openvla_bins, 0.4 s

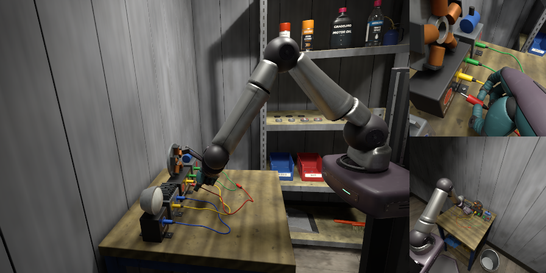R -31 197 928, -38 85 36, 22 -29 93, 0, tips 18 38 105, 18 59 106, 6 45 63, -10 43 56, -22 41 51. Base. Camera 498, -7 -96 -29

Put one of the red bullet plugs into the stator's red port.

125 133 130 128 128 128 0 128 128 128 128 128 128 128 128 128 128 128 128 128 128 128 128 128 128
